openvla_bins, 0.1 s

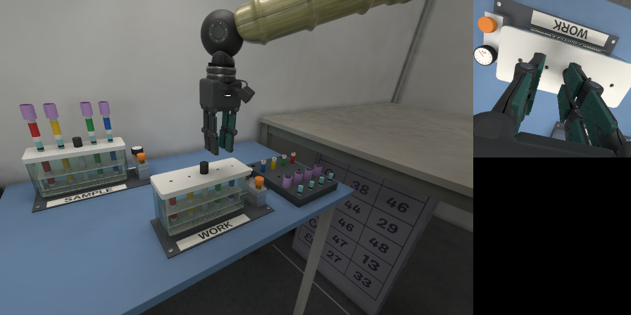R -43 -34 517, -6 92 39, -82 18 -55, 28. Camera 1244, 6 -91 -40

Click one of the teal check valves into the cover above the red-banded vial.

146 129 135 128 128 128 64
